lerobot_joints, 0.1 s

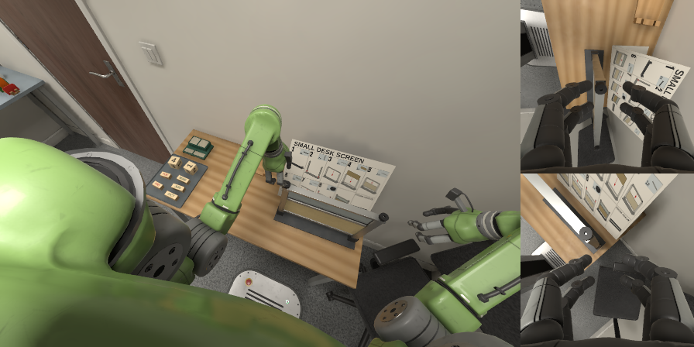R joints 33 -30 92 56 80 -147 75, 449 -337 1094, 24 24 -94, 77 -64 3, 43, tips 19 -29 147, 18 30 147, -18 28 147, -18 -28 146. L joints -8 -37 88 73 66 -143 -107, 452 105 1094, 19 -19 -96, 98 10 18, 43, tips 18 29 147, 18 -29 147, -18 -29 147, -18 28 146. Torso joints 826. Base. Camera 94 27 1658, 49 21 -85, 40 -92 0
{"right_j1.pos": 32.9, "right_j2.pos": -30.2, "right_j3.pos": 92.1, "right_j4.pos": 56.2, "right_j5.pos": 80.4, "right_j6.pos": -146.9, "right_j7.pos": 74.9, "right_grip.pos": 34, "right_thumb_x.pos": 18.6, "right_thumb_y.pos": -29.2, "right_thumb_z.pos": 146.8, "right_index_x.pos": 18.4, "right_index_y.pos": 29.5, "right_index_z.pos": 147.0, "right_middle_x.pos": -18.4, "right_middle_y.pos": 28.2, "right_middle_z.pos": 146.8, "right_ring_x.pos": -18.4, "right_ring_y.pos": -28.0, "right_ring_z.pos": 146.2, "left_j1.pos": -8.0, "left_j2.pos": -37.2, "left_j3.pos": 87.8, "left_j4.pos": 72.7, "left_j5.pos": 65.8, "left_j6.pos": -142.7, "left_j7.pos": -106.8, "left_grip.pos": 34, "left_thumb_x.pos": 18.1, "left_thumb_y.pos": 29.5, "left_thumb_z.pos": 146.7, "left_index_x.pos": 18.4, "left_index_y.pos": -29.2, "left_index_z.pos": 146.9, "left_middle_x.pos": -18.4, "left_middle_y.pos": -28.7, "left_middle_z.pos": 146.8, "left_ring_x.pos": -18.4, "left_ring_y.pos": 28.5, "left_ring_z.pos": 146.3, "t1.pos": 825.8, "forward.pos": 0.0, "left.pos": 0.0, "turn_left.pos": 0.0}

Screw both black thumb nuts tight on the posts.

{"right_j1.pos": 41.3, "right_j2.pos": -27.7, "right_j3.pos": 93.0, "right_j4.pos": 51.2, "right_j5.pos": 88.2, "right_j6.pos": -144.9, "right_j7.pos": 68.5, "right_grip.pos": 33, "right_thumb_x.pos": 18.6, "right_thumb_y.pos": -29.1, "right_thumb_z.pos": 146.8, "right_index_x.pos": 18.4, "right_index_y.pos": 29.3, "right_index_z.pos": 147.0, "right_middle_x.pos": -18.4, "right_middle_y.pos": 28.3, "right_middle_z.pos": 146.9, "right_ring_x.pos": -18.4, "right_ring_y.pos": -27.5, "right_ring_z.pos": 146.3, "left_j1.pos": -6.5, "left_j2.pos": -37.1, "left_j3.pos": 86.4, "left_j4.pos": 75.3, "left_j5.pos": 67.7, "left_j6.pos": -143.7, "left_j7.pos": -106.9, "left_grip.pos": 34, "left_thumb_x.pos": 18.1, "left_thumb_y.pos": 29.3, "left_thumb_z.pos": 146.7, "left_index_x.pos": 18.4, "left_index_y.pos": -29.4, "left_index_z.pos": 146.9, "left_middle_x.pos": -18.4, "left_middle_y.pos": -28.8, "left_middle_z.pos": 146.9, "left_ring_x.pos": -18.4, "left_ring_y.pos": 28.1, "left_ring_z.pos": 146.2, "t1.pos": 824.1, "forward.pos": 0.0, "left.pos": -0.1, "turn_left.pos": 0.0}
